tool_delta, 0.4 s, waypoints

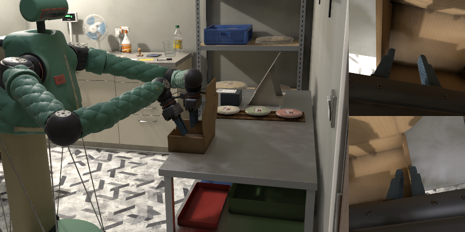R 21 572 1653, 46 86 -21, -28 -8 -96, 15. L 70 592 1824, 0 100 0, -32 0 -95, 45. Base. Camera 666, -1 29 96, 100 4 0

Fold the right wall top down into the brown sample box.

R447477441508500505565 L465432436 B500500501
